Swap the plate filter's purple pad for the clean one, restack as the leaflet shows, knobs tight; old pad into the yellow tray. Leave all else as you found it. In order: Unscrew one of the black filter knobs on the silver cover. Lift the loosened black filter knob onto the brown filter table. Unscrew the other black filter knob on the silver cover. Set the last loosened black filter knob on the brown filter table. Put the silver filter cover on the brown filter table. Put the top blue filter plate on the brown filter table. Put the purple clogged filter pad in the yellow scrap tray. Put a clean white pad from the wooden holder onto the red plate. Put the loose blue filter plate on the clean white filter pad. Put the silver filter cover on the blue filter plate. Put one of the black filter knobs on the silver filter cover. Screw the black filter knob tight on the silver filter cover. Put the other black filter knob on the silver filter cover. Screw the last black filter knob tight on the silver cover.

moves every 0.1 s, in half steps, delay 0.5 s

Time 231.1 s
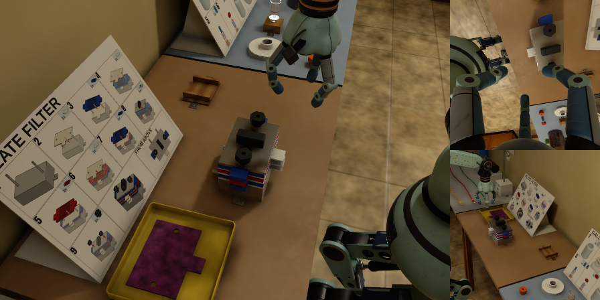C546 R535609395500600500452500588066t500459646i536520646m464520647e618525380

hold
hold
hold
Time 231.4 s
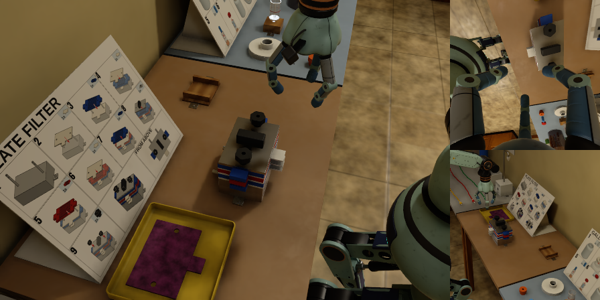C546 R535609395500600500452500588066t500459646i536520646m464520647e618525380

done
